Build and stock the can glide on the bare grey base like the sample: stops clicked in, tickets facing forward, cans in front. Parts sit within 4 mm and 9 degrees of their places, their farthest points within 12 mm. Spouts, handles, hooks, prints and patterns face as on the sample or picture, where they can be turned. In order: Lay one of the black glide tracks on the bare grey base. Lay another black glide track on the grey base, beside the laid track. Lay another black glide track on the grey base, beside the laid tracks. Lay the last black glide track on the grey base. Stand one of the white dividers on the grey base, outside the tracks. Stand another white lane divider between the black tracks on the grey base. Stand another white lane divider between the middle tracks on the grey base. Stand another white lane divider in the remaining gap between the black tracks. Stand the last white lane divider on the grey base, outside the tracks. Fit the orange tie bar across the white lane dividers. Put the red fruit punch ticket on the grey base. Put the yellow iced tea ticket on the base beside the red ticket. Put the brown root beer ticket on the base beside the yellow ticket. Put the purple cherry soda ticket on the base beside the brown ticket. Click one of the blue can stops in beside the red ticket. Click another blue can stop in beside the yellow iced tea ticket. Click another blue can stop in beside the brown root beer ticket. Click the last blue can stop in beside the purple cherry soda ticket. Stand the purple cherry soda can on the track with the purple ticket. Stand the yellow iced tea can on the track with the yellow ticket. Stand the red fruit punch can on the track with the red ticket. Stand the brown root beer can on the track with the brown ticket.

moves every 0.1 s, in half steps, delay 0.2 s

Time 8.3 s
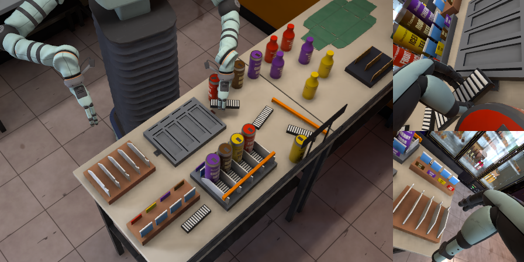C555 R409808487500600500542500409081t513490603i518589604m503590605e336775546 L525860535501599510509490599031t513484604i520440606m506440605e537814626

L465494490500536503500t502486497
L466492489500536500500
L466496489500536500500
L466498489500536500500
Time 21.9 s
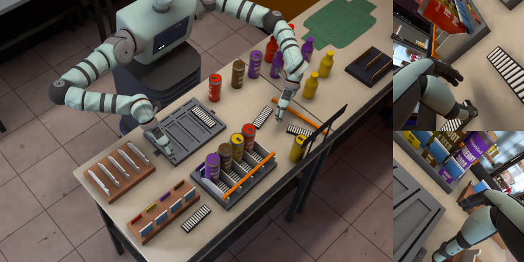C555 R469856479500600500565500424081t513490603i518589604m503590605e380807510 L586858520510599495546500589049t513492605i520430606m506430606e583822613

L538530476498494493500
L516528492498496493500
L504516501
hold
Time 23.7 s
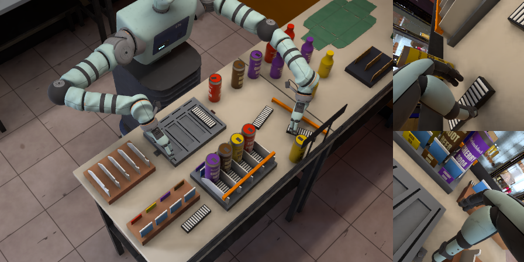C555 R469856479500600500565500424081t513490603i518589604m503590605e380807510 L600866510516598493541500591049t513492605i520430606m506430606e575820600

hold
hold
L496498505
L496510505
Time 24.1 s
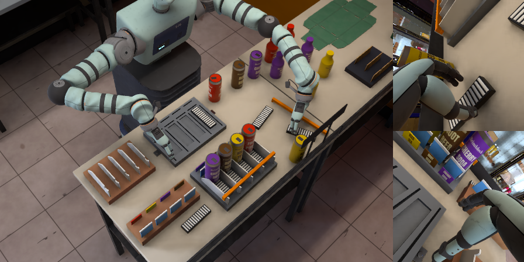C555 R469857479500600500565500424081t513490603i518589604m503590605e380807510 L600866510516598493541500591049t513492605i520430606m506430606e576816600

L499522504
L499528504
L499524504
L498514503
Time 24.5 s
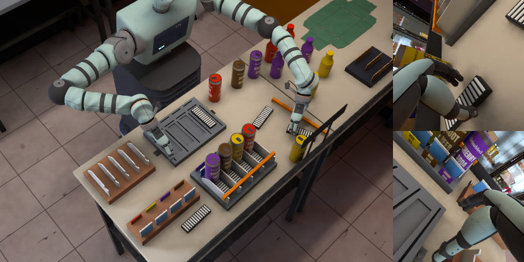C555 R469856479500600500565500424081t513490603i518589604m503590605e380807510 L600868510516598493541500591049t513492605i520430606m506430606e575817600

hold
hold
hold
Lt500495500i500504500m500505500
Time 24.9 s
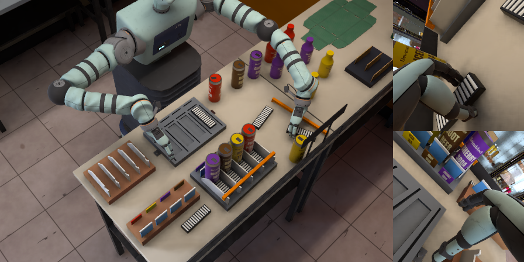C555 R469857479500600500565500424081t513490603i518589604m503590605e380807510 L600873510516598493541500591049t513492605i520430606m506430606e575820599

hold
Lt500495500i500504500m500506500
Lt500496500i500505500m500506500
Lt500496500i500505500m500506500
Lt500496500i500506500m500506500
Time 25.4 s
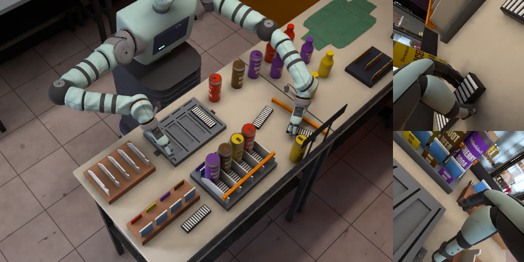C555 R469857479500600500565500424081t513490603i518589604m503590605e380807510 L600873510516598493541500591042t513488605i520433606m506434606e575820599

Lt500496500i500506500m500504500
Lt500501500i500507500m500501500
Lt500497499i500502499m500503498
Lt501490499i499503499m499505498
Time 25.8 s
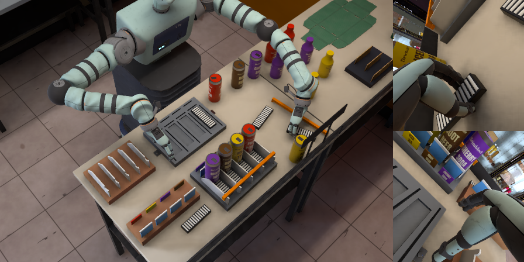C555 R469857479500600500565500424081t513490603i518589604m503590605e380807510 L600873510516598493541500591033t513485605i520440606m506440606e575820599

Lt501484497i499505498m499507498
Lt501484497
Li500507498m500508498
hold
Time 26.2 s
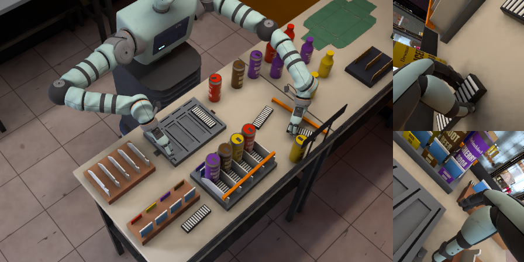C555 R469857479500600500565500424081t513490603i518589604m503590605e380807510 L600873510516598493541500591031t513485605i520441605m505441605e575820599

hold
L495480506
L488460506498502499500
L460448507499506502500e512462517
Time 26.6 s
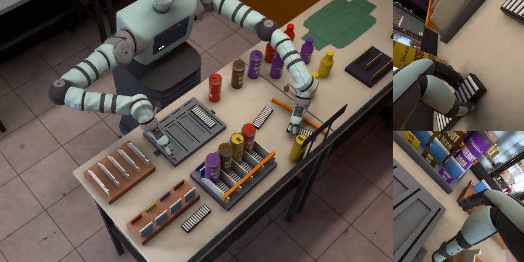C555 R469857479500600500565500424081t513490603i518589604m503590605e380807510 L600873510516598493541500591031t513484604i520441605m505441606e575820599

L429442511499510502500
L406450514500512500500
L396466514500512500500
L393472514502510501500
